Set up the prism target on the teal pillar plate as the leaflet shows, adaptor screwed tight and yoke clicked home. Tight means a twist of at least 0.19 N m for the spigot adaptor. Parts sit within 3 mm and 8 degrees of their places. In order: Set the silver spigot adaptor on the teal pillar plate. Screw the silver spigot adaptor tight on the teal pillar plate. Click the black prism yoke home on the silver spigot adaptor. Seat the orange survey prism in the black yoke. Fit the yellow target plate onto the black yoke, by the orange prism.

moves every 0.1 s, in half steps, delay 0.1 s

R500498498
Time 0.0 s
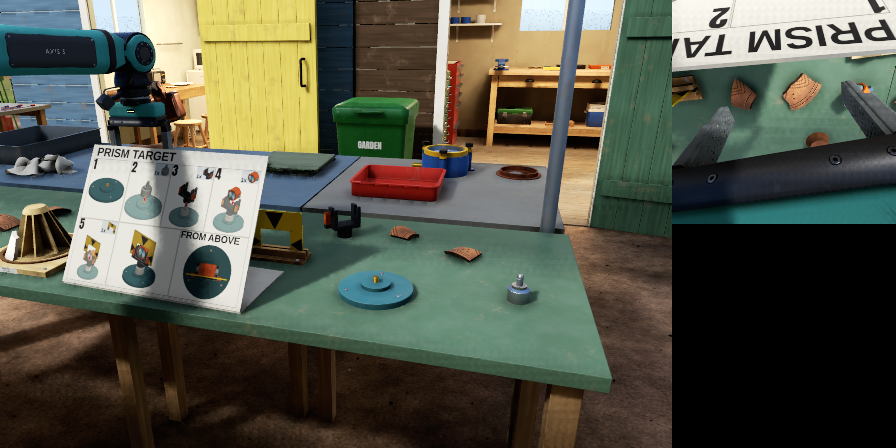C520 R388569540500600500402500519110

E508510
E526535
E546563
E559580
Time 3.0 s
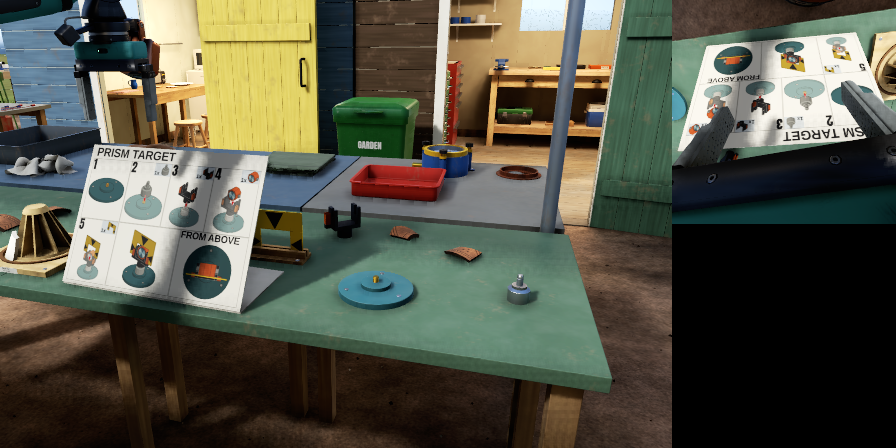C520 R400537486500600500402500519110

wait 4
R497496496
hold
hold
hold
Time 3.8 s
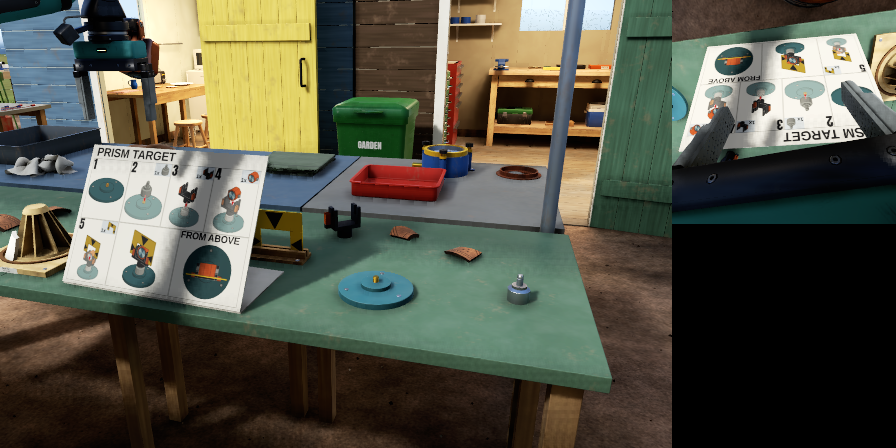C520 R400537485500600500402500519110

B500499500
B499491500
B497476500
B495461500
R507500495 B493452500
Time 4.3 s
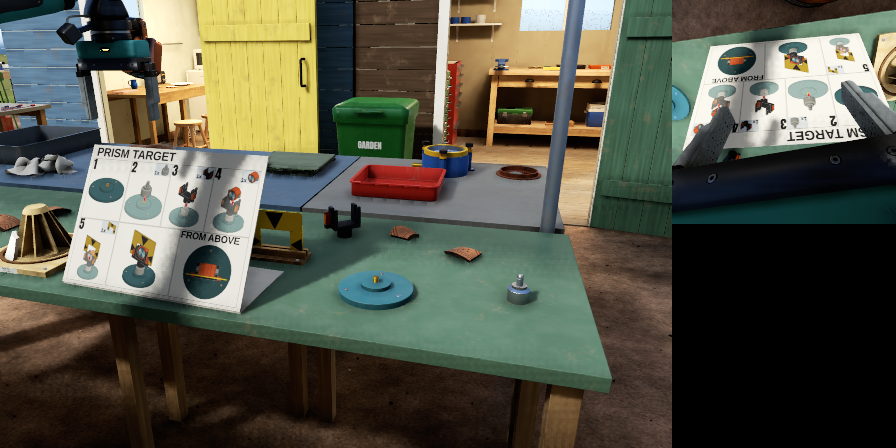C520 R403537484500600500402500519110

B493451500
B494457499
B496469499
B498485500
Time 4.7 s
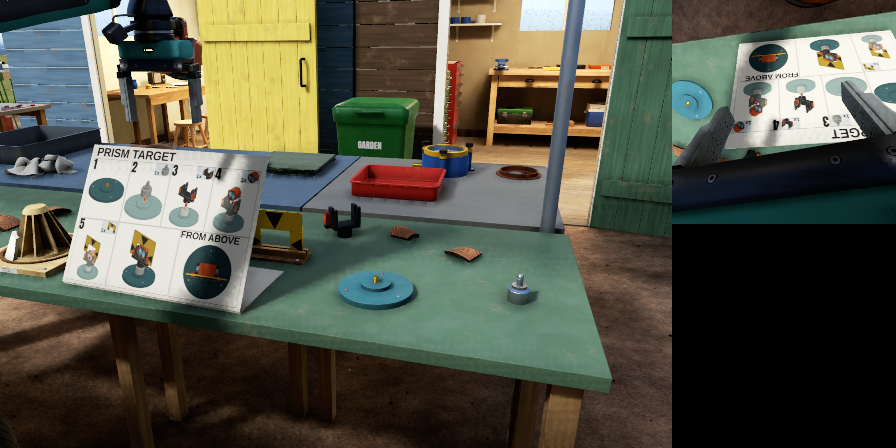C520 R424537477500600500402500520110

hold
hold
hold
hold
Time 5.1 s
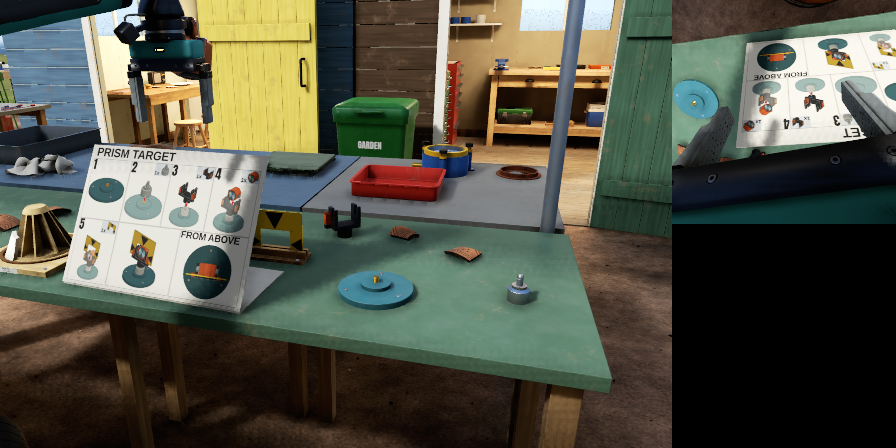C520 R427537476500600500402500519110

hold
hold
R520506498500500500463
R544516497500498500500
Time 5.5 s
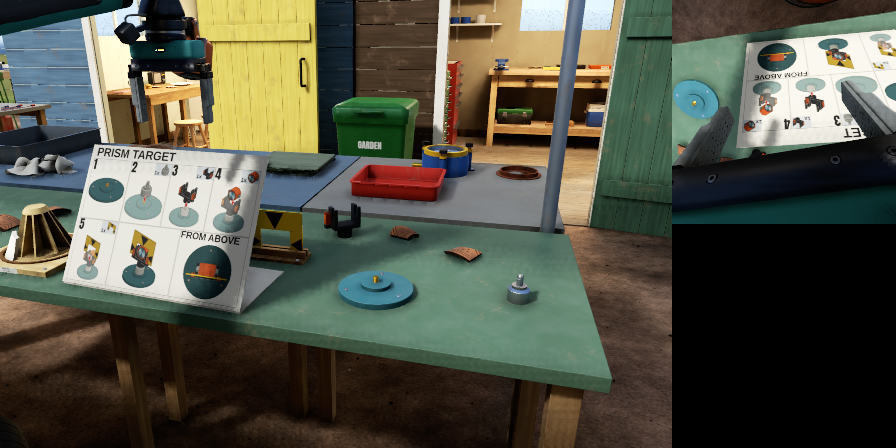C520 R427537476500600500402500520110

R583530498
R614542498500496500500
R636550496500496500500
R644554496500496500500
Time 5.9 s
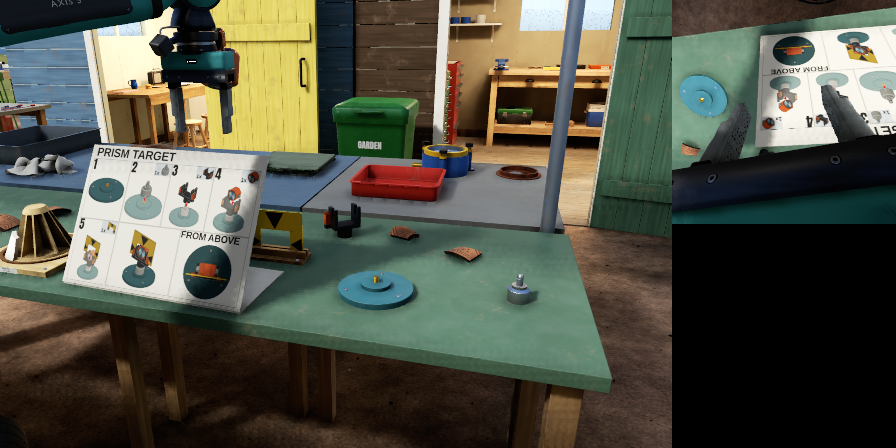C520 R442543476499600500402499518073

R645554494500496498500
R645554495500496498500
R645554496500494498500
R645554497
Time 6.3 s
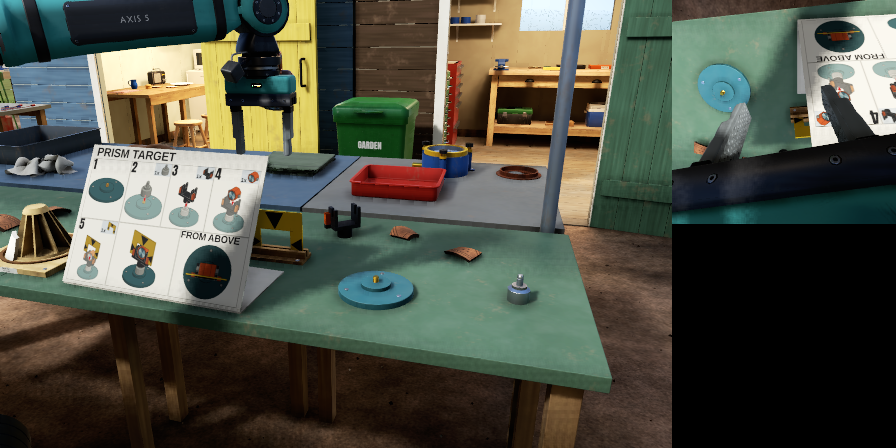C520 R468552475499600500401499516073

R645554498500494498500
R643554498
R643554496500496498500
R643554496500496498500
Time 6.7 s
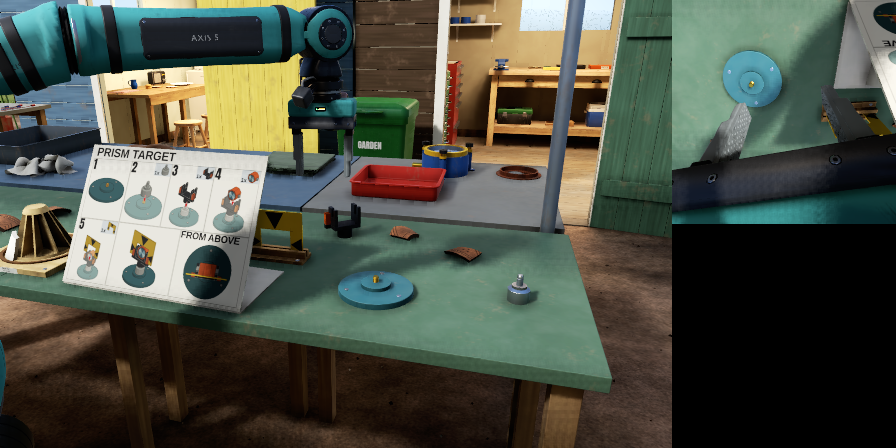C520 R493562475499600500401499513073

R643552496500494498500
R643552497
R643554498500496498500
R642554498502496498500
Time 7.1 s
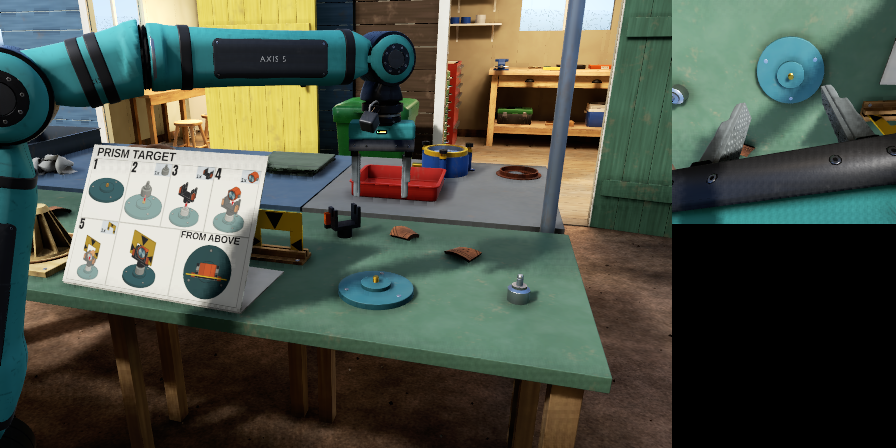C520 R519572475499600500400499510073

R642556498502494498500
R642556495
R640558497500496500500
R640560498500496500500
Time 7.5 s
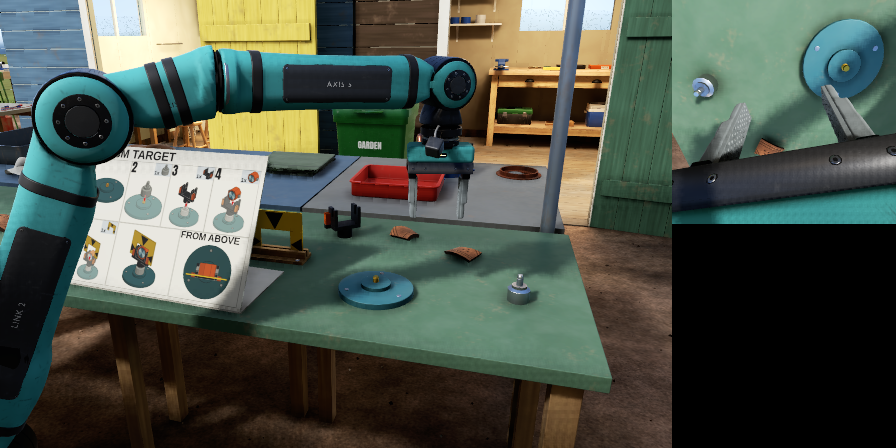C520 R544582475500600500400500507073

R640562496500496498500
R636564497500496498500
R626566497500496498500
R610566496500496498500
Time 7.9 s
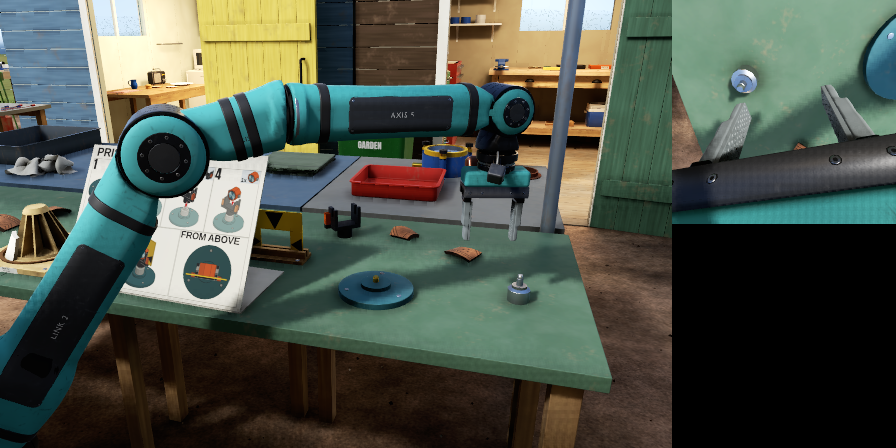C520 R569593475500600500400500505073

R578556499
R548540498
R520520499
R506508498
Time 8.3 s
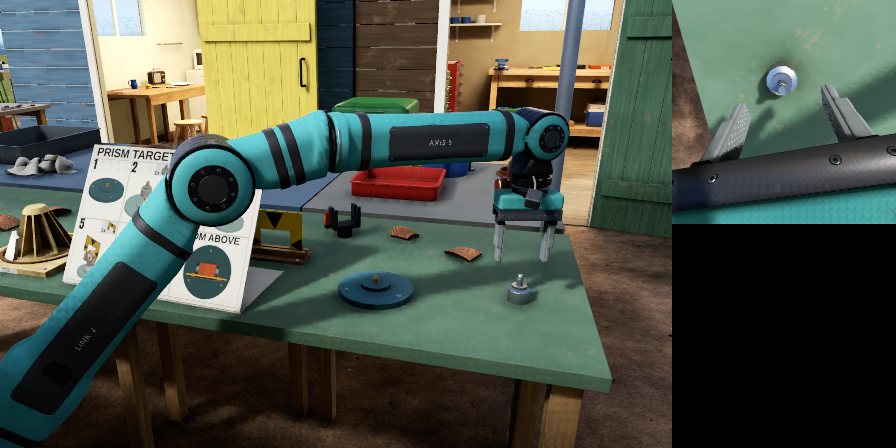C520 R582603474500600500400500503073

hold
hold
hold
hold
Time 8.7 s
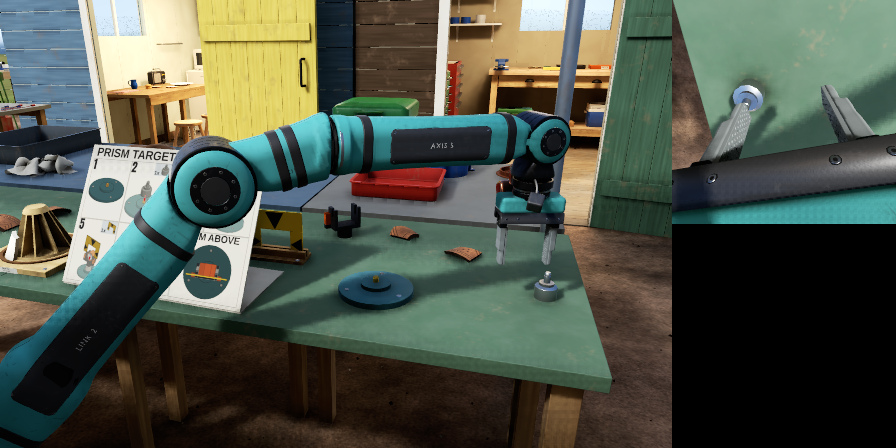C520 R583604474500600500400500503073

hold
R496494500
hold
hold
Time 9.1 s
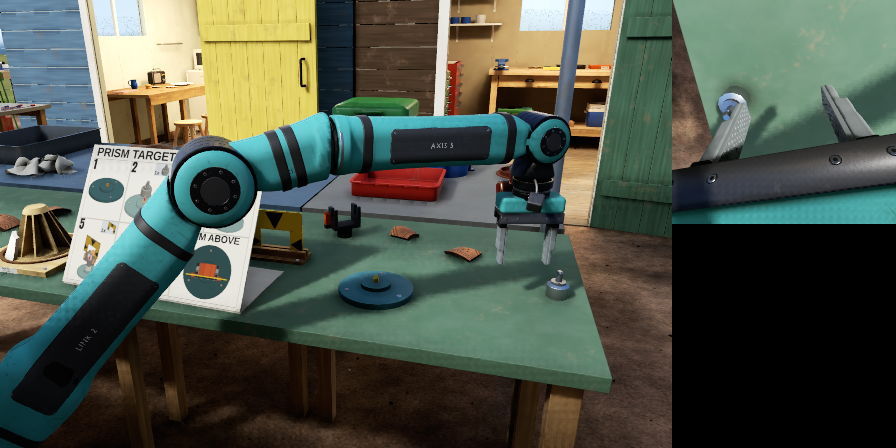C520 R583604474500600500400500503073

hold
hold
R516500501500502500500
R536504507500506500500
R564510512500510500500
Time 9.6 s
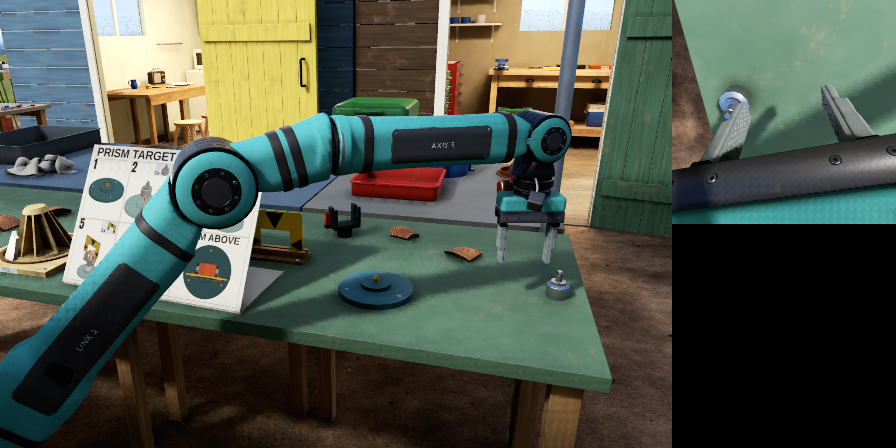C520 R584604475500600500400500504073

R581514514500514500500
R583518515500514500500
R573526512500514500500
R547542507
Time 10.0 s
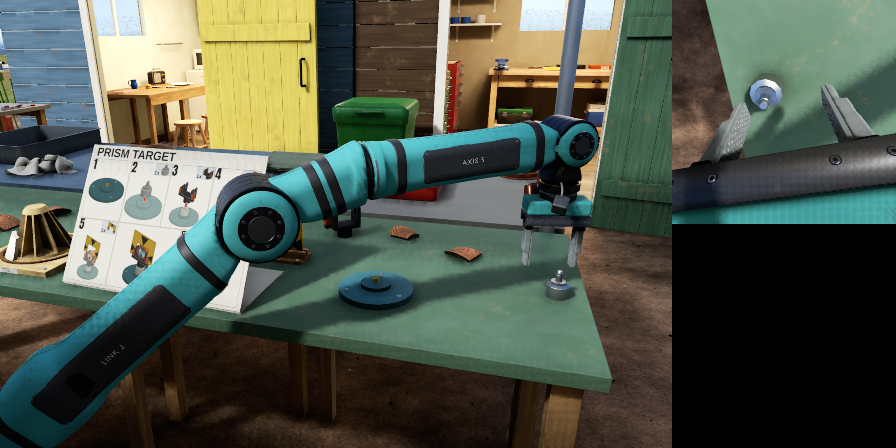C520 R598607478500600500401500512073

R523556503
R506560499
R500556498
R498544498
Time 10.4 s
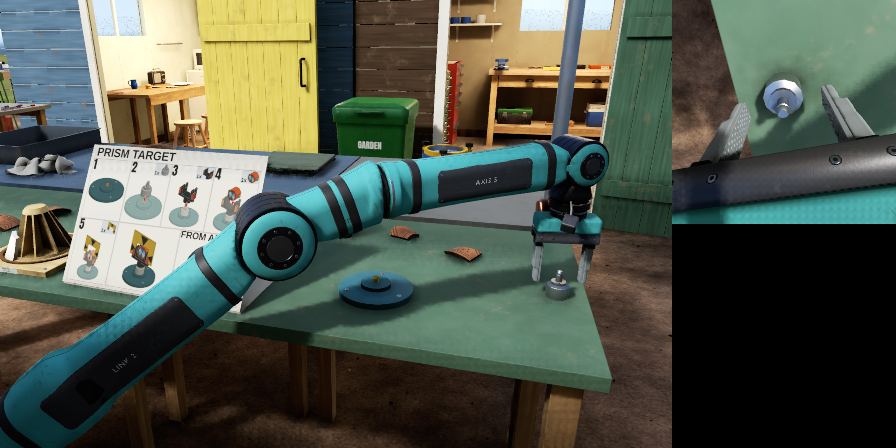C520 R602617478500600500401500514073

R498530498
R498514498
R498504498
hold
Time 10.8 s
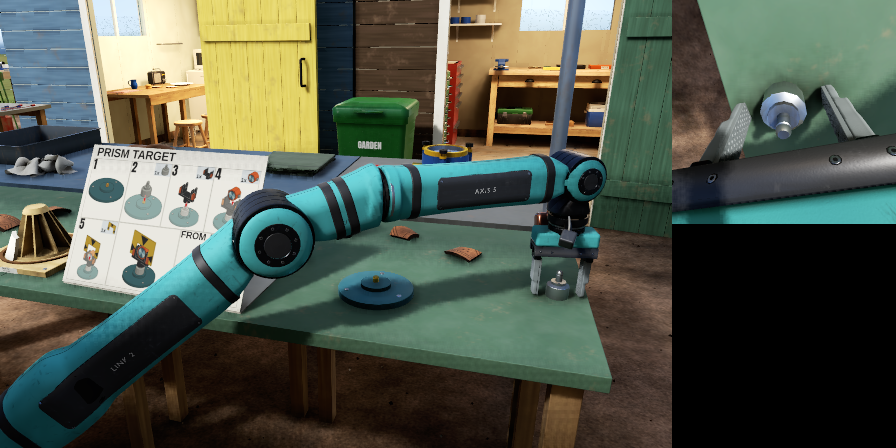C520 R602622478500600500401500514073

R498496498500500500460
R498496498500500500460
R498496498500500500460
R498496498500500500460
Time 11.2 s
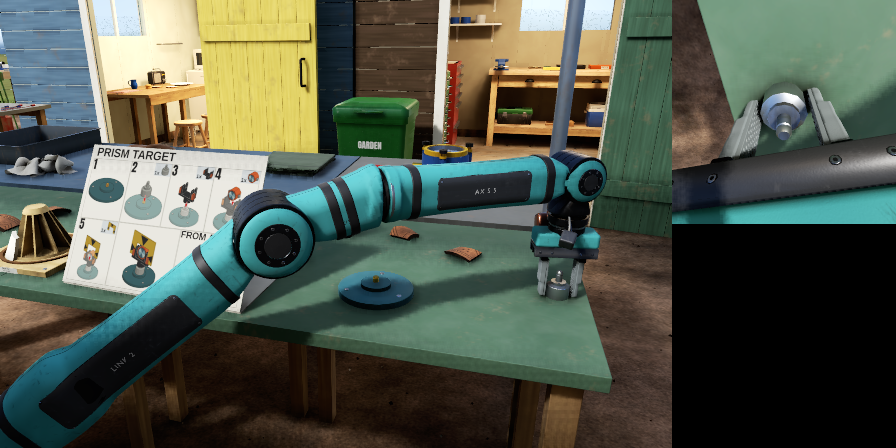C520 R602622478500600500401500514042

R498496498500500500490
R498496498500500500490
R498496498500500500490
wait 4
R496480499
R490464499500498500500
R464448501500488500500
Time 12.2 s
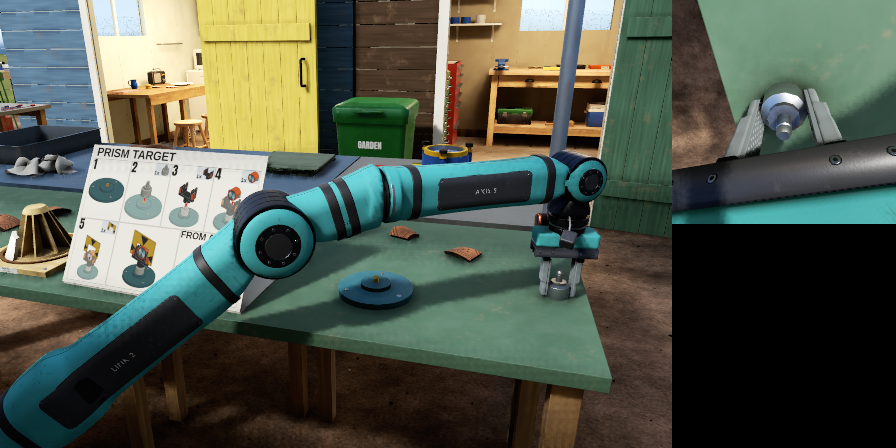C520 R602622478500600500401500514041

R432442504500476500500
R398442507500462498500
R374450508500454498500
R360460509500448500500
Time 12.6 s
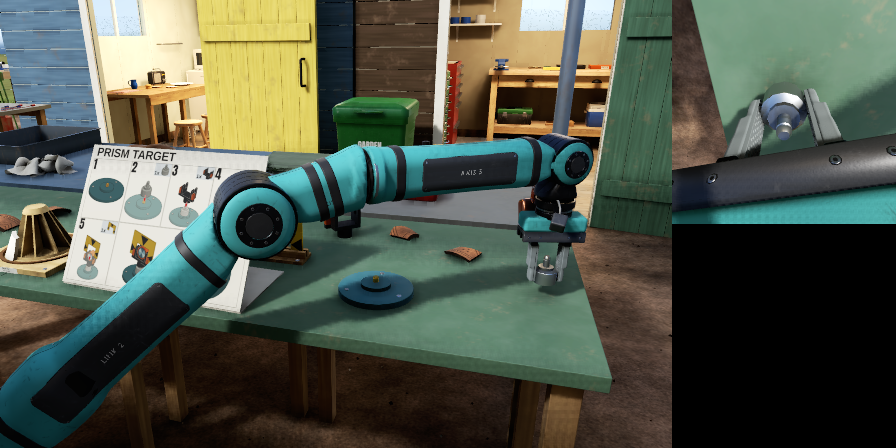C520 R593614479500600500400500502041

R353468508500446500500
R350472508502444502500
R346474509502444502500
R346476511501444503500
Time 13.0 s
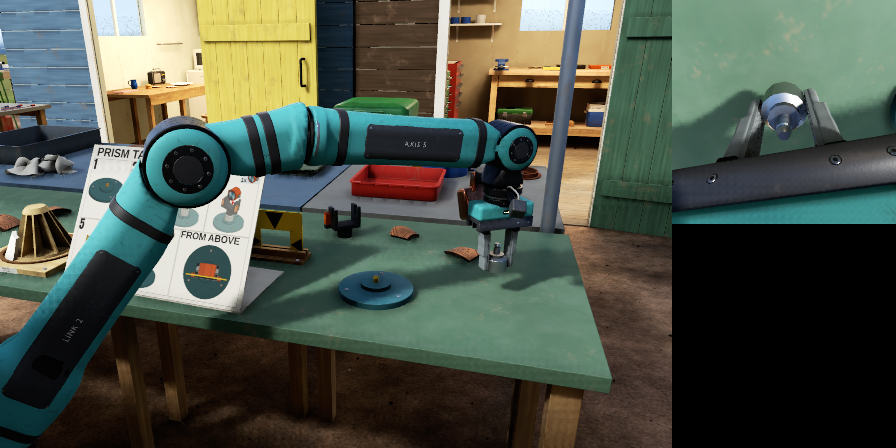C520 R569608481501600500405501470041

R349478509500444500500
R351482509500444500500
R355486509500446500500
R371492508500452500500
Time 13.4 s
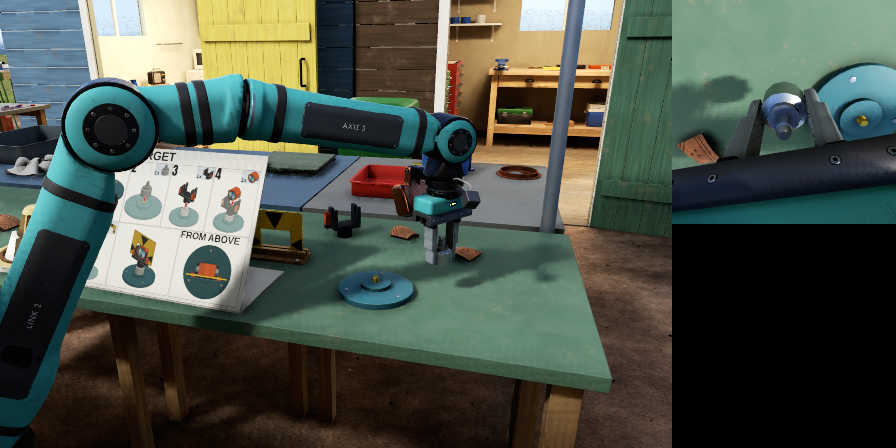C520 R542605483501600500420501440041

R390496506500458503500
R408506505500466503500
R422514504500470503500
R442522504500480500500
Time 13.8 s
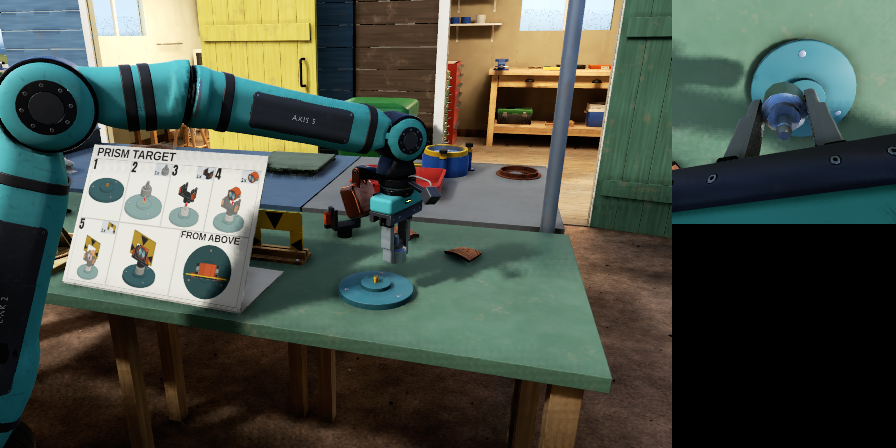C520 R522605484500600500439500421041

R467526501500488500500
R486518500
hold
hold
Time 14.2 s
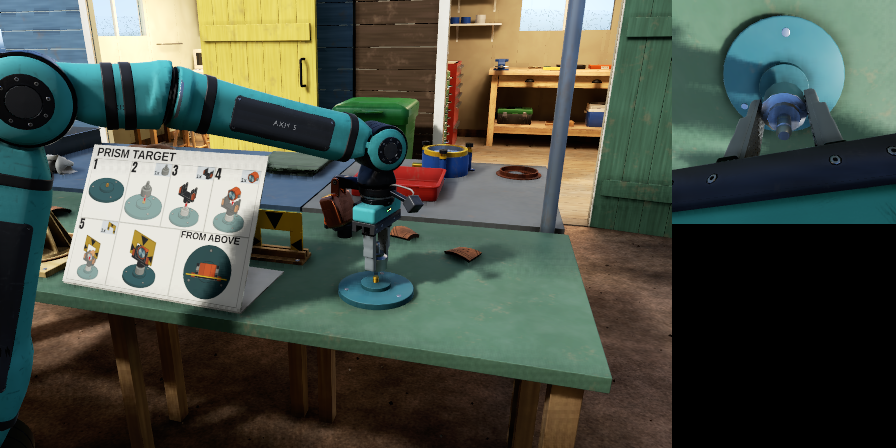C520 R515609485500600500447500415041

hold
R497506499
R497516499
R497522499
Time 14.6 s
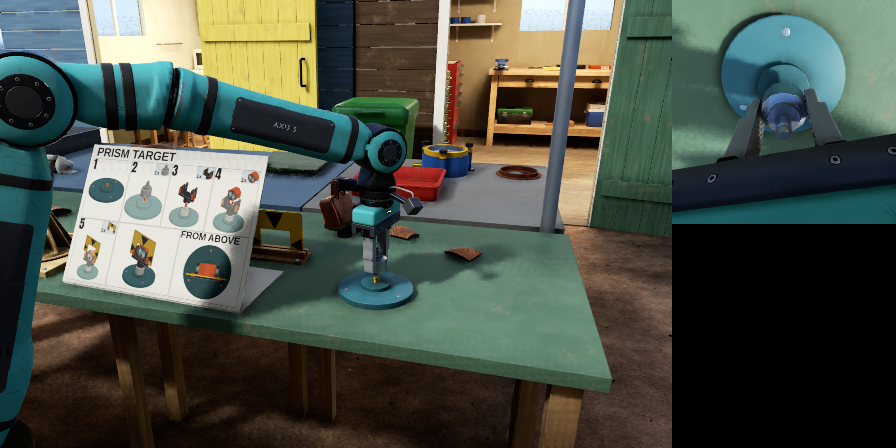C520 R515611485500600500447500415041

R497522499
R497518499
R497514499
R497508499
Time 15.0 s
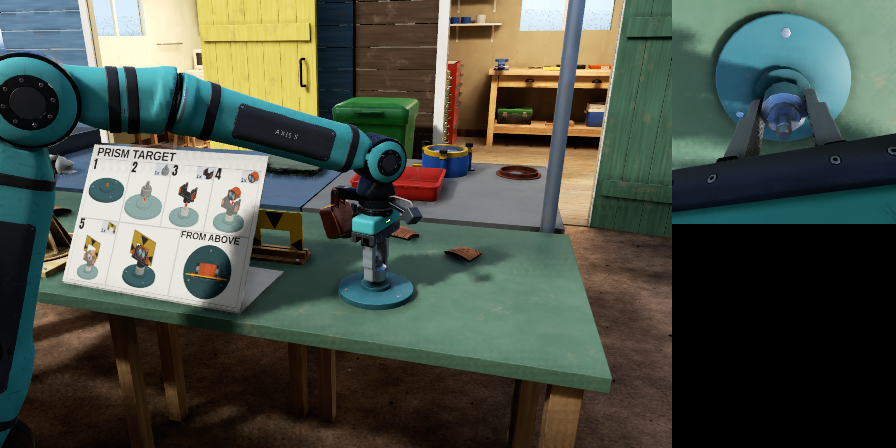C520 R515615485500600500447500415041

hold
hold
R497500499500536500500
R497500499500574500500
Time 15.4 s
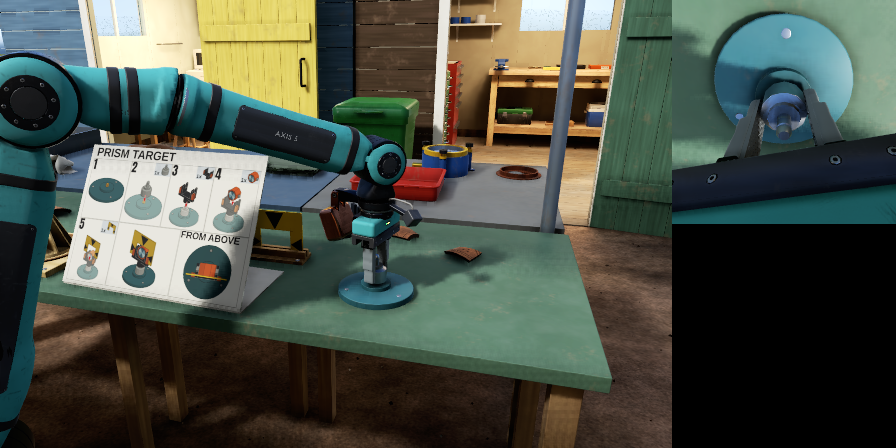C520 R515616485500600500446500416041

R497500499500610500500
R497500500500626500500
R497500500501634498500
R496500498500638500500
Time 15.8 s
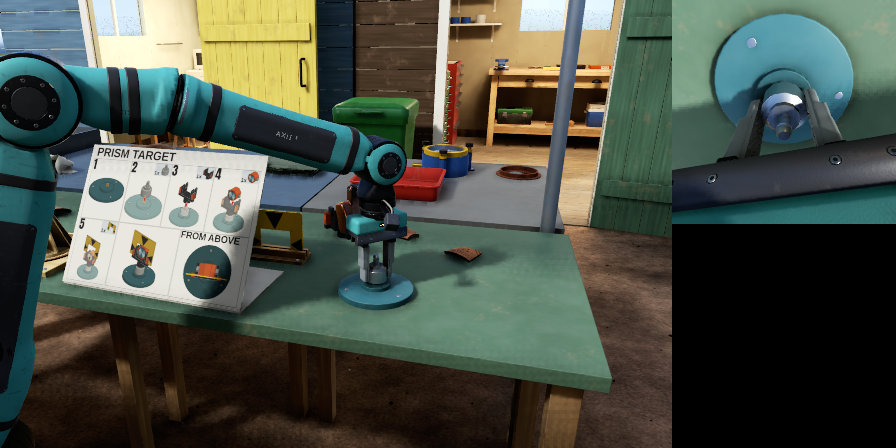C520 R515616485500600500407500464041

R496500499500638500500
R496500500500638500500
R498500498500638500500
R497500499500638500500
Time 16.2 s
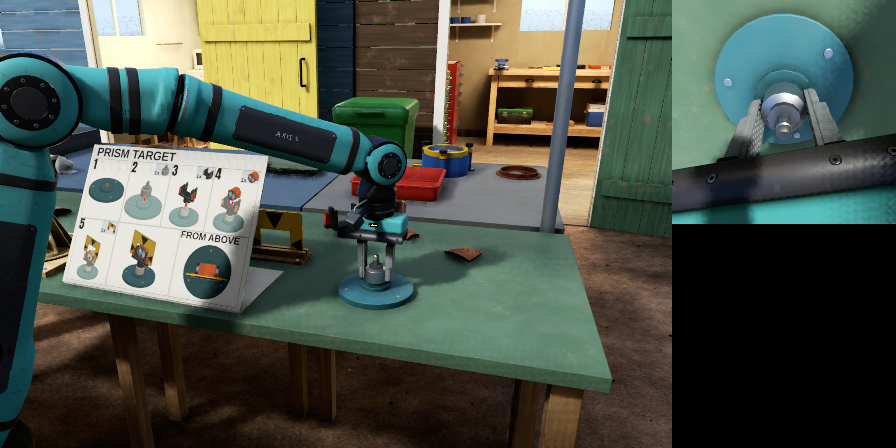C520 R515616485500600500410500544041

R497500499500640500500
R497500500500640500500
R498500499500638500500
R496500498500638500500
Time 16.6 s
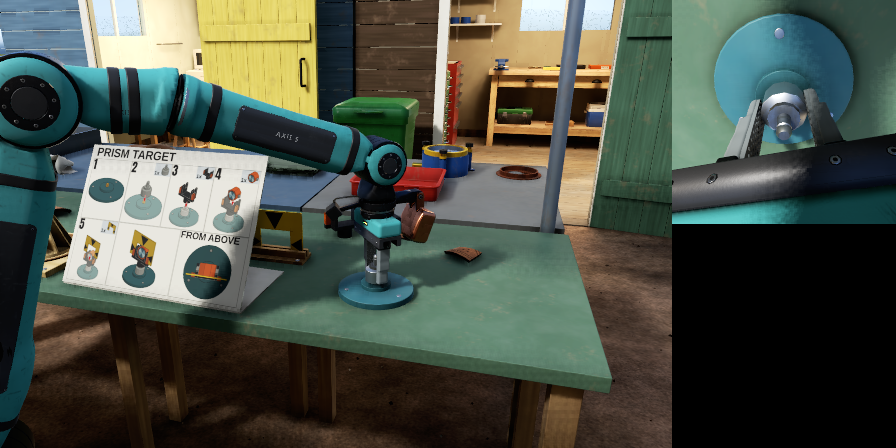C520 R515616485500600500472500596041

R496500499500638500500
R496500500500638500500
R498500499500638500500
R497500499500638500500
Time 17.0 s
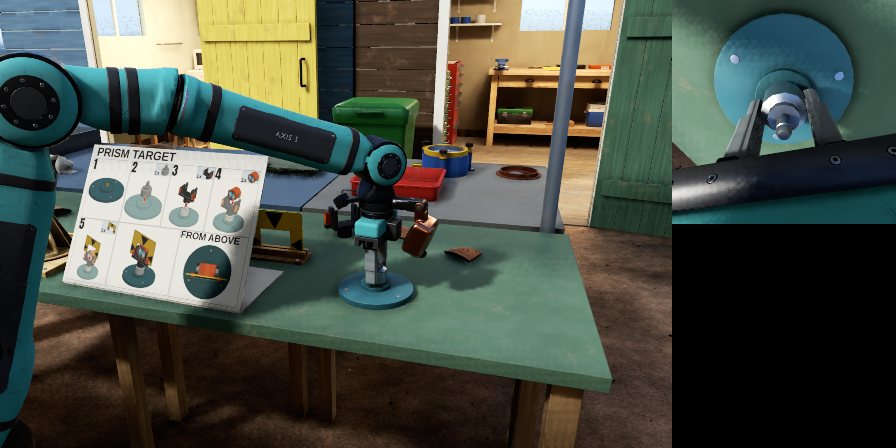C520 R515616485500600500551500586041

R497500500500640500500
R497500500500640500500
R497500498500638500500
R496500499500634500500
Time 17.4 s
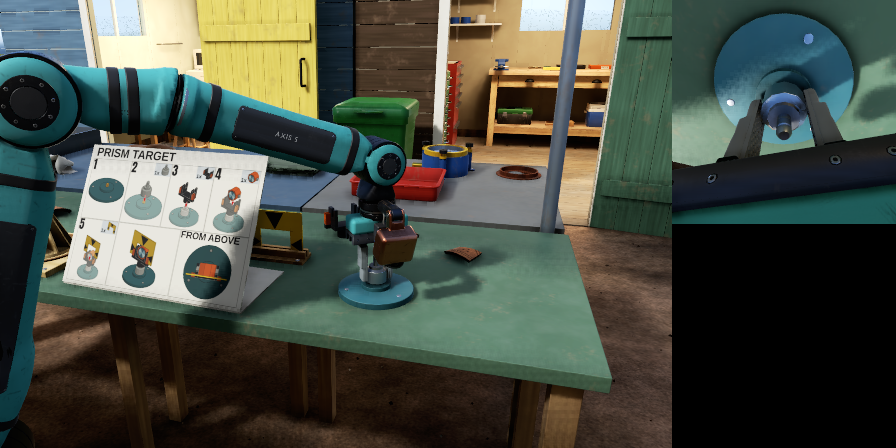C520 R515616485500600500598500520041

R496500500500620502500
R498500498500598502500
R498498499500562500500
R497500499500532500517
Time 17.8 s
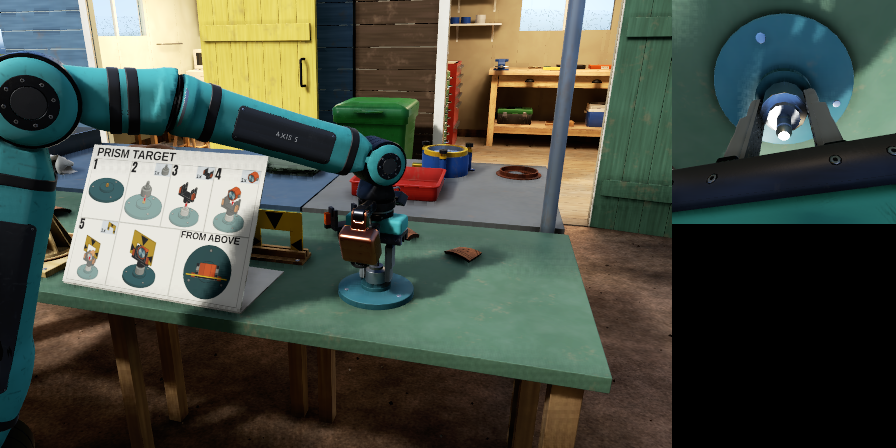C520 R515616485500600500589500455041

hold
hold
hold
R497496499500494500500
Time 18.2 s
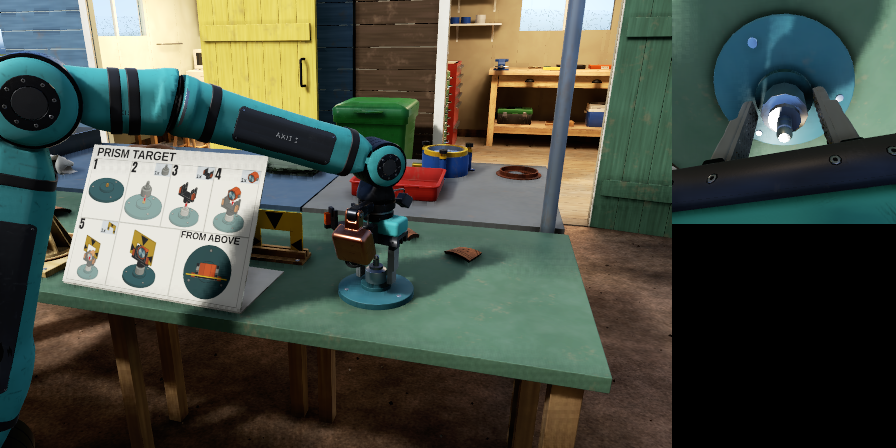C520 R515616485500600500585500447058

R497496499500462500500
R497496499500426500500
R497496499500394500500
R497496499500376500500
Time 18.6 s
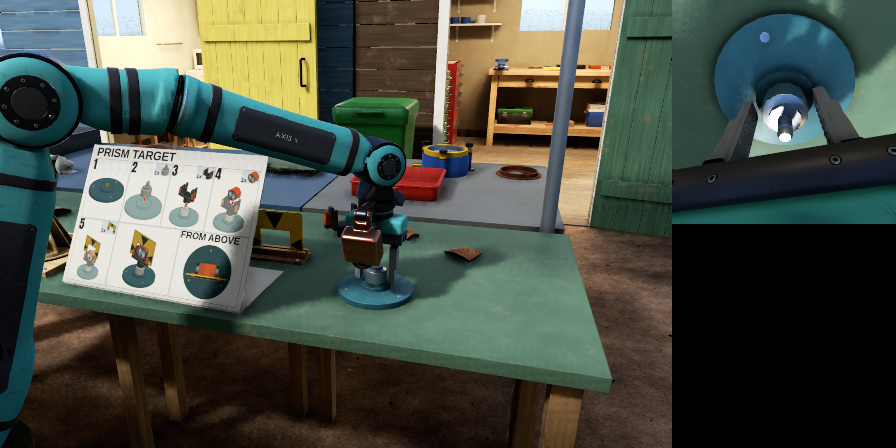C520 R515616485500600500596500472058

R498498498500368500500
R498498498500364500500
R498498498500362500500
R499496497500362500500
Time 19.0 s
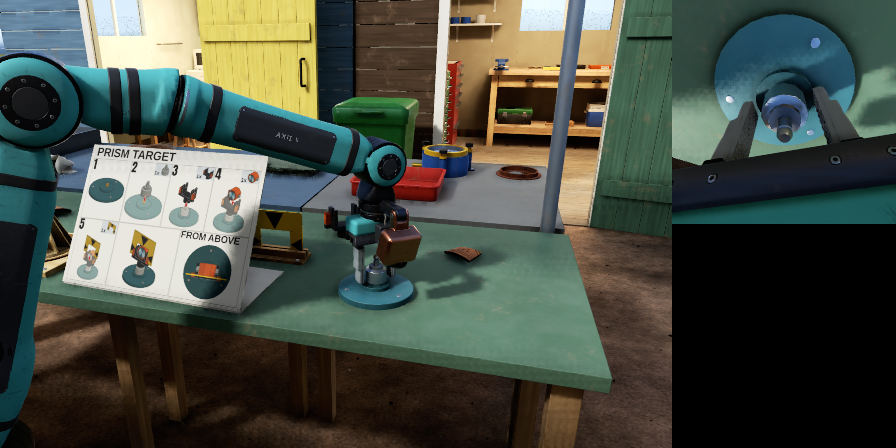C520 R515616485500600500587501548058

R498496499500364500500
R499496499501364499500
R497496499502364499500
R497496499502362499500
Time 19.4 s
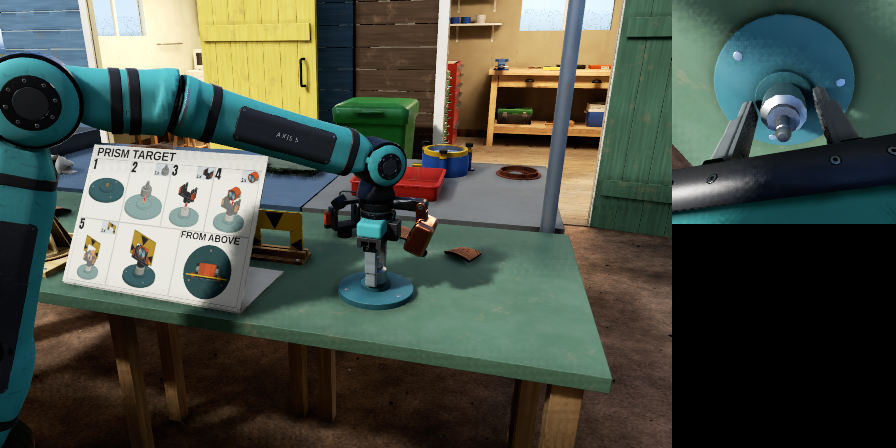C520 R515616485500600500524500597058

R498496498500362500500
R498498498500364500500
R499498498500364500500
R498498499500364500500
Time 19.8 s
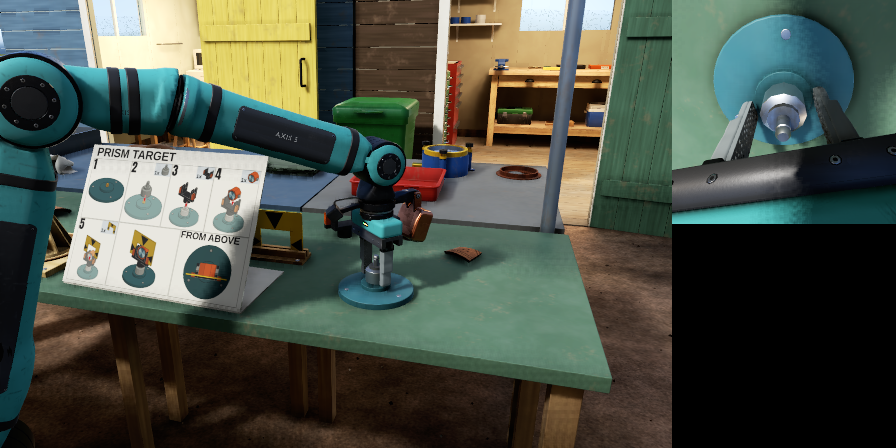C520 R515616485500600500444500583058

R498496499500362500500
R497496500500362500500
R497496499500364500500
R498498499500364500500
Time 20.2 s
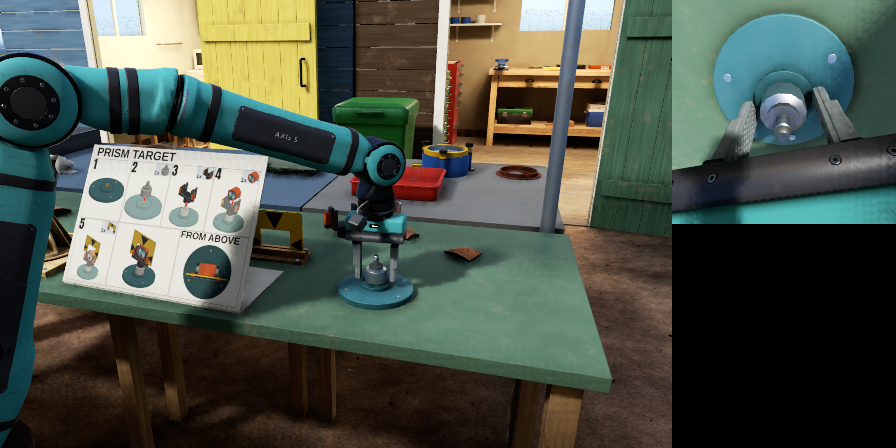C520 R515616485501600500401501515058

R498498498500364500500
R498498498500366502500
R499496497499382502500
R498496499500404500500
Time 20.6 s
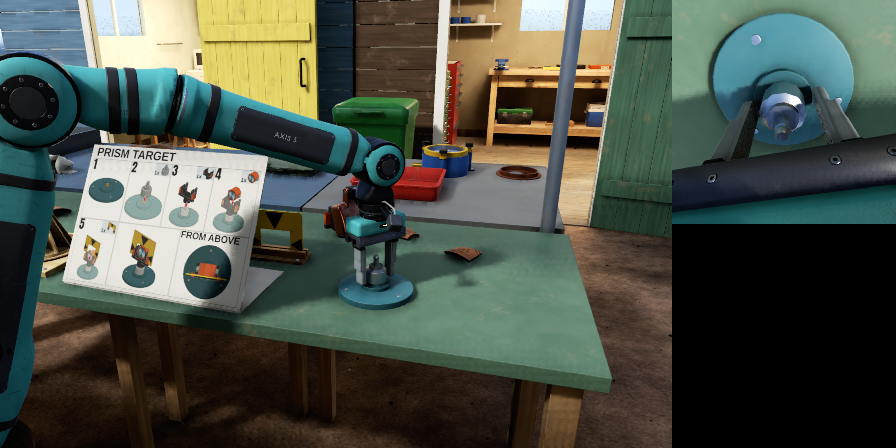C520 R515616485500600500421500439058

R499496499500440500500
R497496500500470500460
R499498498500490500460
R497498499500498500460
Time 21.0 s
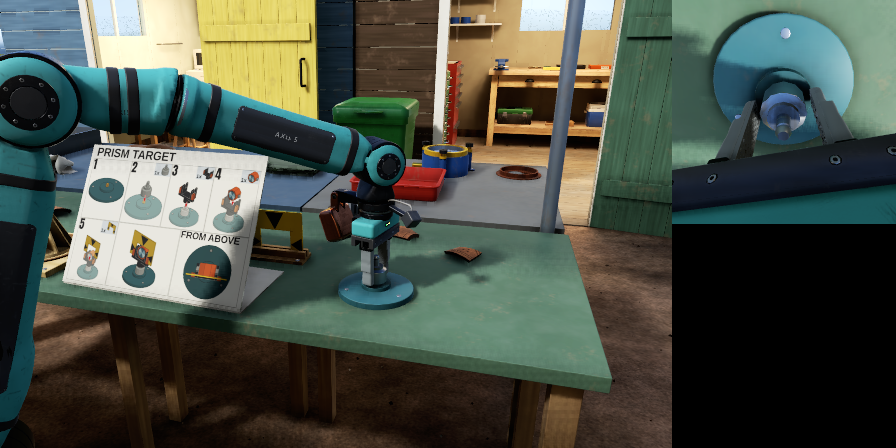C520 R515616485500600500447500415042

R499498498500500500490
R499498498500506500490
R499498498500538500490
R499498498500574500500
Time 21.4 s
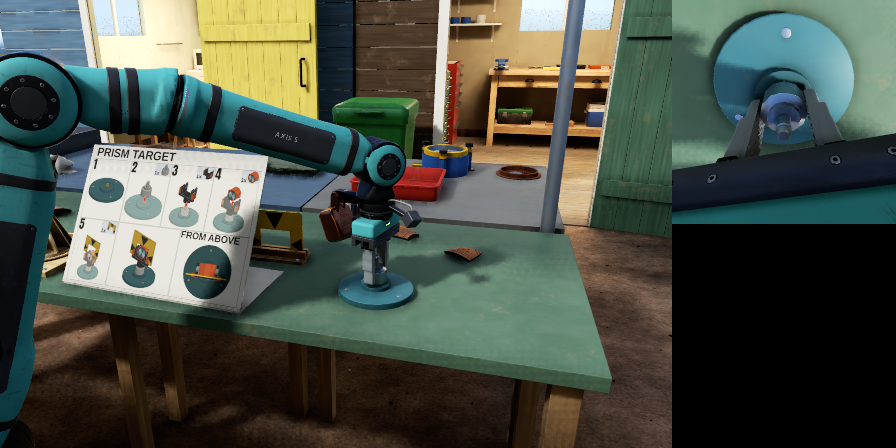C520 R515616485500600500446500416041

R499498498500606500500
R499498499500624500500
R498498499500634500500
R496498498500636500500
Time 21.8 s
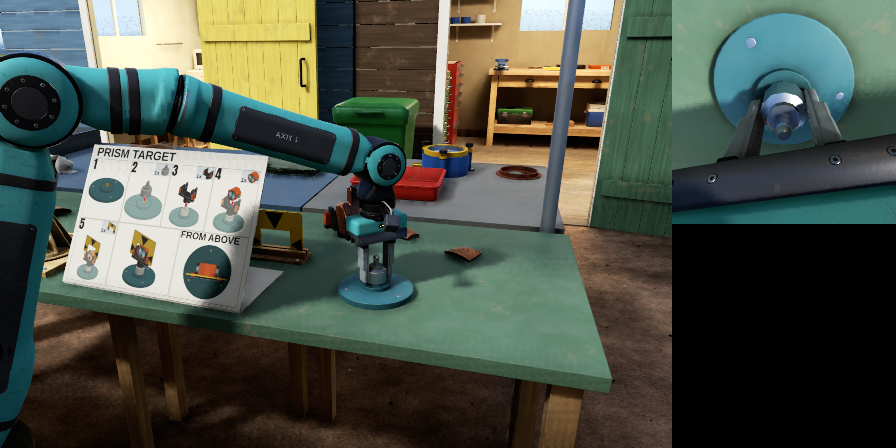C520 R515616485500600500407500464041

R497498497500636500500
R496498498500636500500
R498498498500638500500
R497498497500638500500
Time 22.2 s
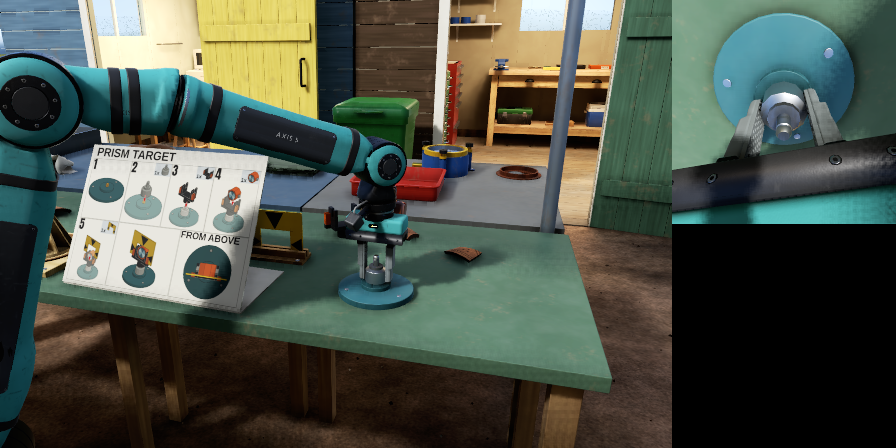C520 R515616485500600500410500544041

R496498498500638500500
R496498499500636500500
R497498498500636500500
R496498498500636500500
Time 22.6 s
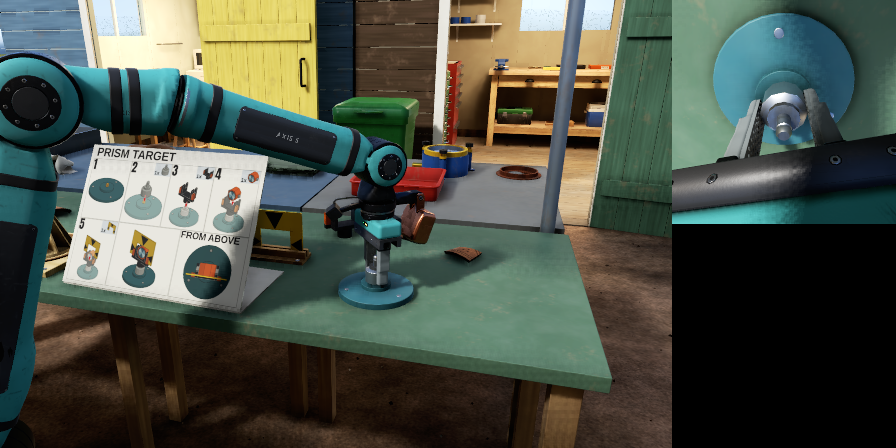C520 R515616485500600500472500596041

R496498499500638500500
R496498498500638500500
R496498499500638500500
R496498500500636500500
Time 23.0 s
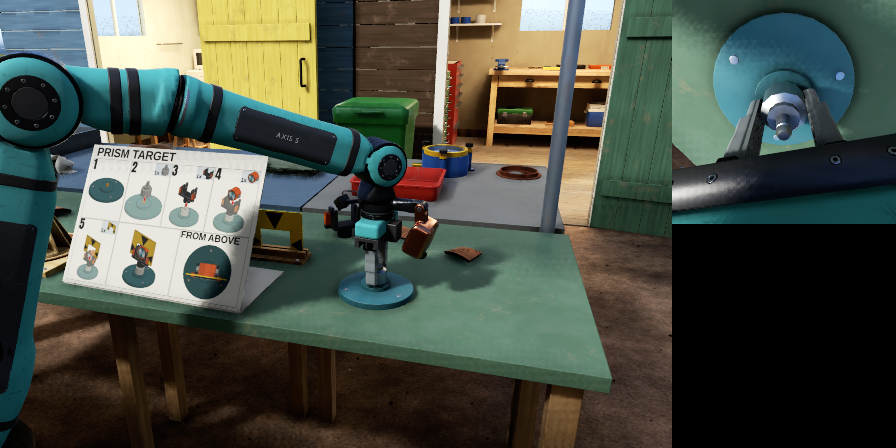C520 R515616485500600500552500586041

R497498500500636500500
R496498499500636500500
R496498500500638500500
R496498501500634500500
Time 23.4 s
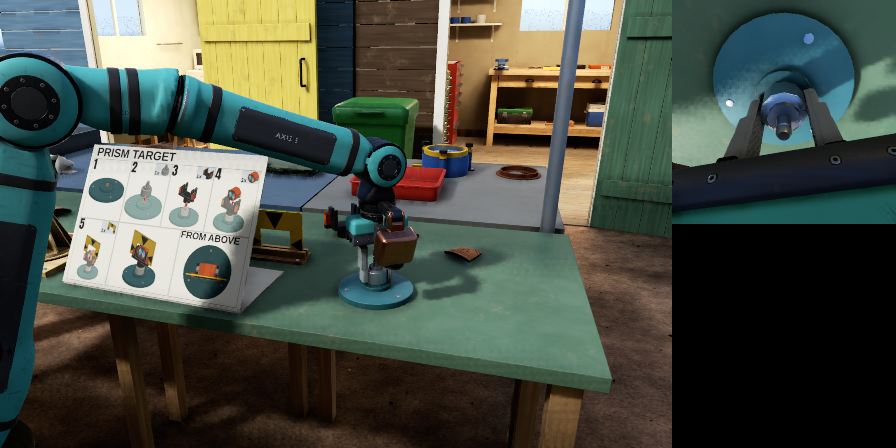C520 R515616485500600500598500520041

R496498500500620500500
R498498500500596500500
R498498501500560500500
R497498499500530500500
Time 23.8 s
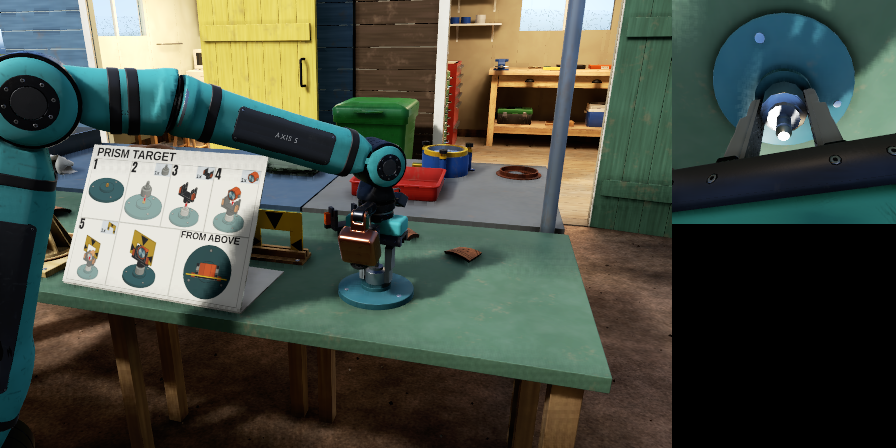C520 R515616485500600500589500454041

hold
hold
hold
R497498499500500500517
hold
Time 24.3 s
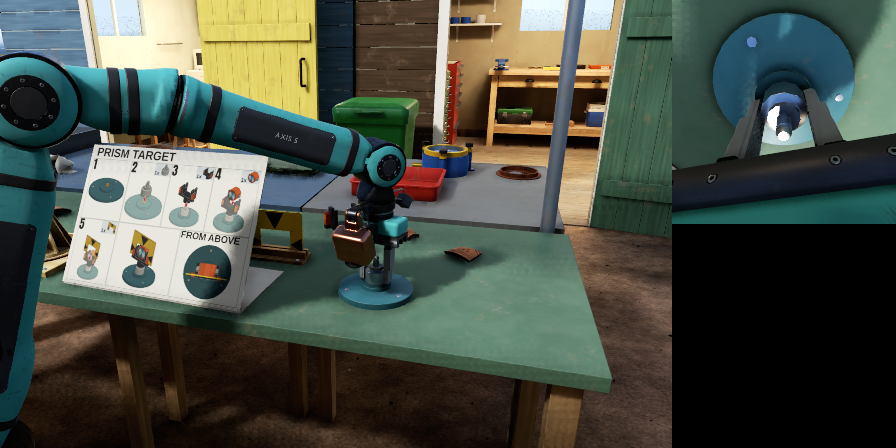C520 R515616485500600500585500447041

hold
hold
R497496499500494500500
R497496499500462500500
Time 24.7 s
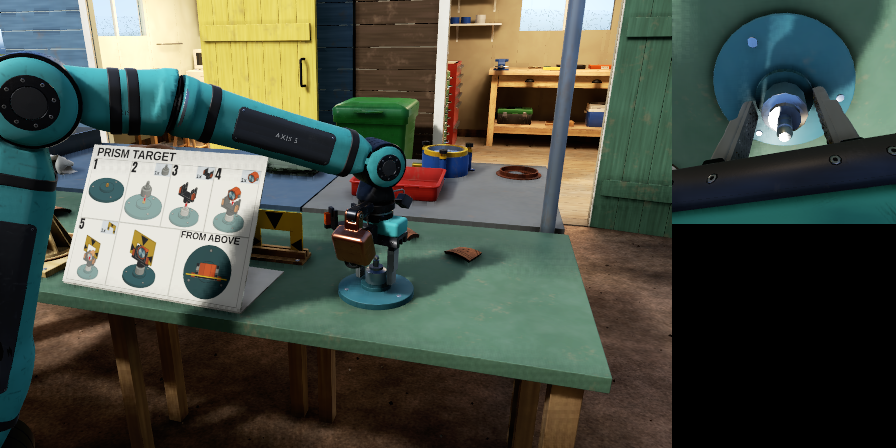C520 R515617485500600500585500447058

R497496499500426500500
R499496498500394500500
R499496498500376500500
R498498498500366500500
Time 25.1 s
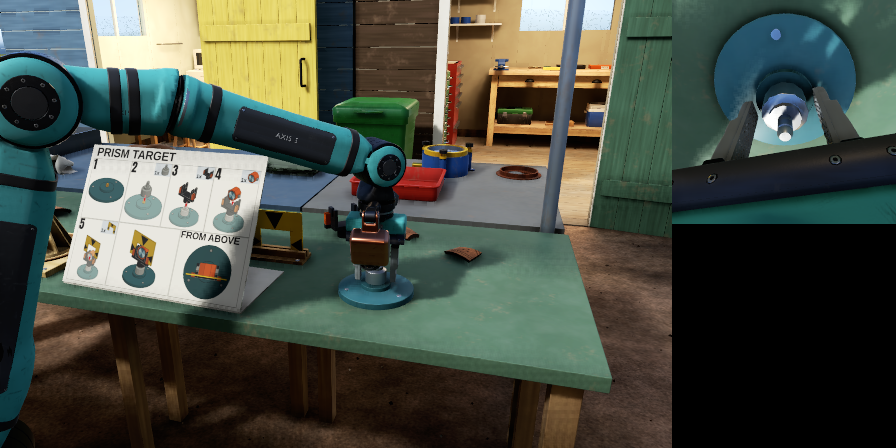C520 R515616485500600500599500489058

R498498498500364500500
R498498500500364500500
R498496499500364500500
R498496499500362500500
